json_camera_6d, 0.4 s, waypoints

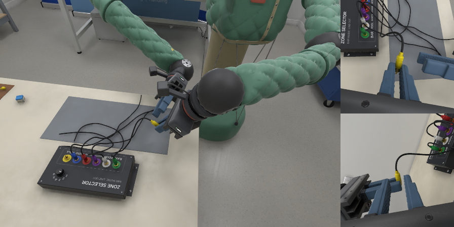R -31 -9 539, -35 70 -63, -54 40 74, 24. L -24 35 509, -58 37 73, 35 -69 63, 10. Camera 556, 5 -65 -75
{"right": {"position": [-0.031, -0.009, 0.539], "rotation": [-0.765, -0.598, -0.240, -0.543, 0.397, 0.740], "gripper": 0.024}, "left": {"position": [-0.024, 0.035, 0.509], "rotation": [-0.737, -0.618, -0.273, 0.350, -0.695, 0.628], "gripper": 0.010}}

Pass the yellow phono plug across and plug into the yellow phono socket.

{"right": {"position": [-0.044, 0.022, 0.514], "rotation": [-0.768, -0.596, -0.234, -0.538, 0.403, 0.740], "gripper": 0.024}, "left": {"position": [-0.024, 0.034, 0.508], "rotation": [-0.737, -0.618, -0.274, 0.350, -0.696, 0.627], "gripper": 0.000}}
